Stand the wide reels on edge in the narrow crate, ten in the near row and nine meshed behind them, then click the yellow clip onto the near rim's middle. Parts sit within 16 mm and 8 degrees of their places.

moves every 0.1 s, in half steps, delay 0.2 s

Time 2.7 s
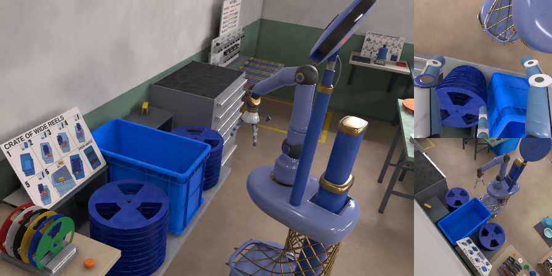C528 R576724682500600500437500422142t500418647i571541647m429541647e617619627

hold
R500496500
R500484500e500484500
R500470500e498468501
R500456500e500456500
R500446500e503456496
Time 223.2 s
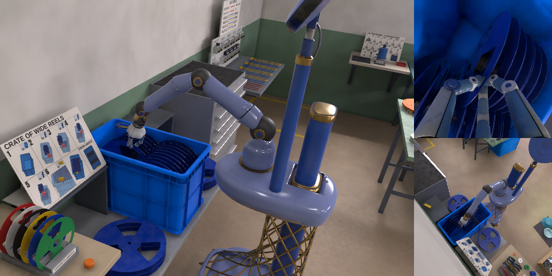C528 R428742664477594525539485591000t500492645i505503646m496503646e507635631

R500500500501500502500
hold
R500498500
hold
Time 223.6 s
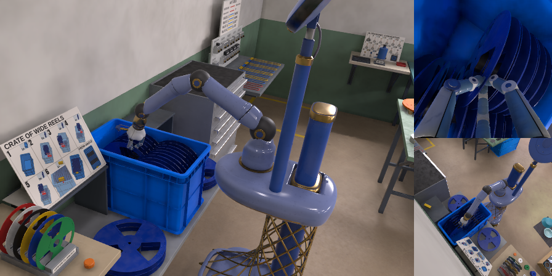C528 R428744664477594526539485591000t500492645i505503646m496503646e506636630

R500502500
R500504500
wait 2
R500506500t500518489i477487481m525486480
Rt500499500i499500500m501500500
Ri501500500m499500500
R500502500t500498500i501500500m499500500
R500492500t500499500i501500499m499500499
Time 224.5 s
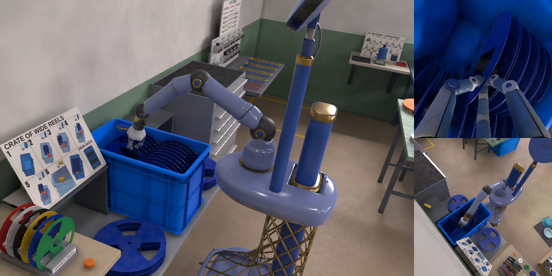C528 R429744664477594526539485591000t500491645i506504646m496504647e506636630

R502472499t500498500i501500499m499500499
R506428500497500499500t500491500i508504499m491505499
R514386498493502499500t500484500i511506500m487507499
R535370496488506496500t500488501i511506501m488506500
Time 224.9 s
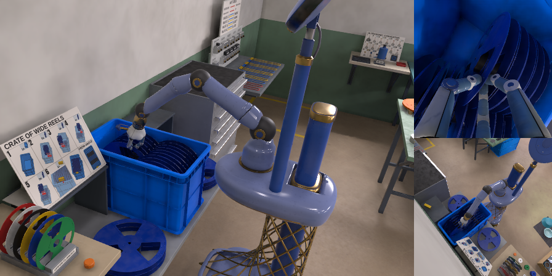C528 R429742664477594526539485591004t500488646i508505646m493505647e506635630

R556372494482508492500t500495501i507504501e570424518
R572380492478512489500t500502501e577430518
R586390493476514488500
R598408503473518492500
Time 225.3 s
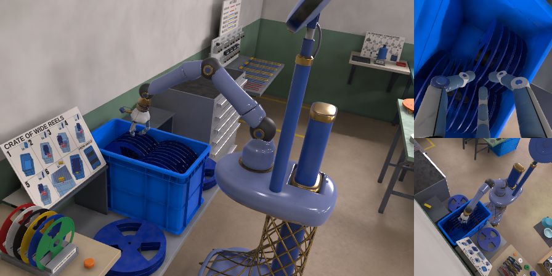C528 R435717662479596519542491590030t500475646i519511647m481511646e518620632

R609424518470522495500
R620450539468524502500
R625474556469526509500
R629488566469528513500
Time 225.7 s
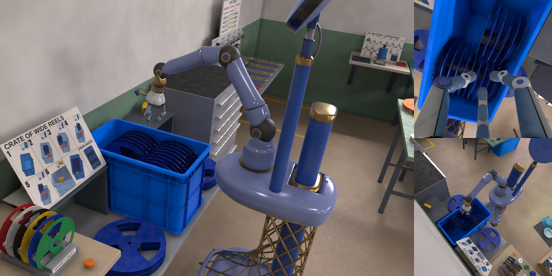C528 R455698663485599504553504585030t500477647i520512647m480511646e536606633

R630490568471530514500
R630492568472530516500
R629492566475530517500
R627492566477530518500
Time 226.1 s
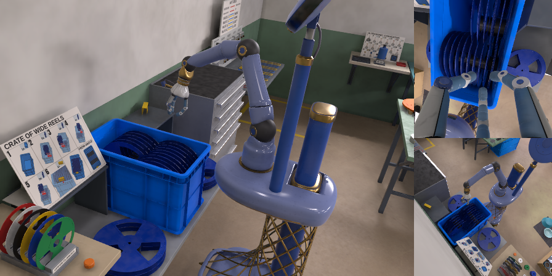C528 R481694675475596488567526570030t500477647i520512647m480511646e555599636

R626496565480532519500
R625508561481532521500
R622530555483532522500e562514535
R606566543486530523500
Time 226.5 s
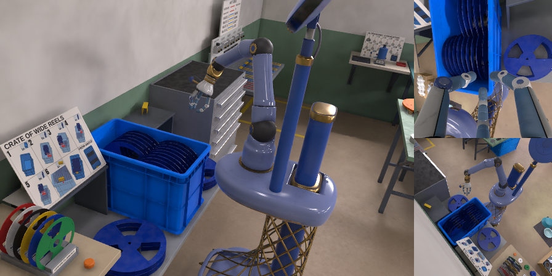C528 R507692688458589480575546548030t500477647i520512647m480511646e568597638

R587600527490528524500
R570620517492528523500
R566624514494528522500
R567626511496526521500
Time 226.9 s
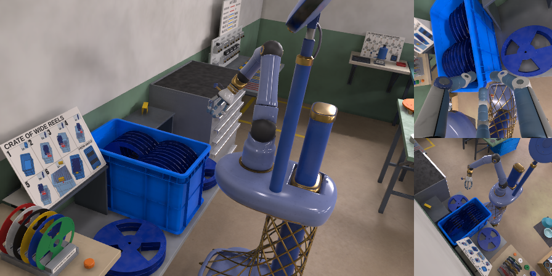C528 R529704697439578482573563526030t500477647i520512647m480511646e581603648

R565626510498526522500e597596568
R563624511498526522500e606612558
R566624512498526522500e607624544
R566626512500528522500
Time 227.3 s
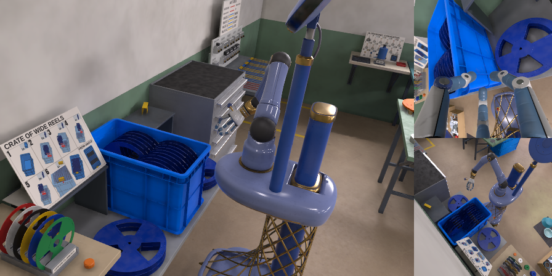C528 R540727699426567491566574511030t500477647i520512647m480511646e597619664

R563626511503528523500
R561626512503526523500
R558628509503526523500
R546632507504526520500
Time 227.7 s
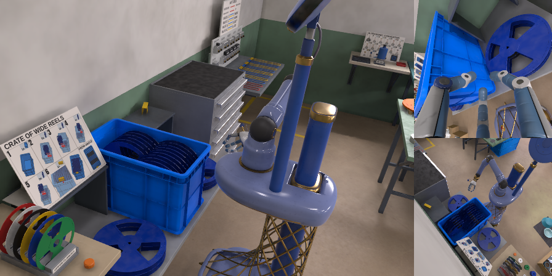C528 R555756703415551507551586498030t500477647i520512647m480511646e619648671

R534636503506524519500
R522640500505522517500
R510636498505520517500
R490616502504516514500
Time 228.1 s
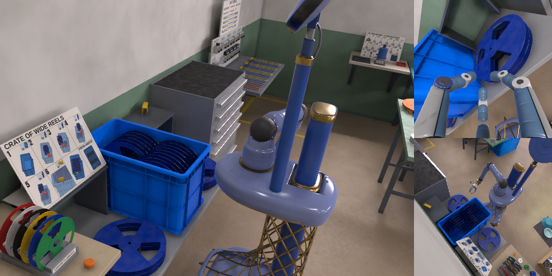C528 R565783704410537523536593493030t500477647i520512647m480511646e630683668

R470588510502512510500
R459552517500508506500
R460526519501506502500
R475508513500504500500
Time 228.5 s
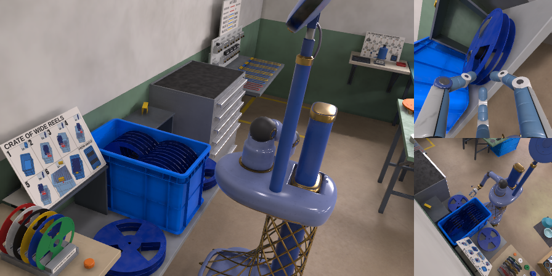C528 R563807705409525533524597492030t500477647i520512647m480511646e624713661

hold
hold
hold
R486498508t500503500i497498500m502499500
